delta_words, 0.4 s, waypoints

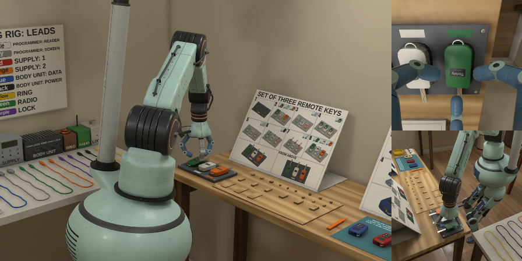R 22 739 2014, 0 100 0, -22 0 98, 47, tips 0 -32 133, 27 16 133, -27 15 133. Base. Camera 770, 0 30 95, 100 -2 0

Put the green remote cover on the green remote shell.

R right 31 up 38 near 15 close 1t500500500i500500500m500500500 B500500500
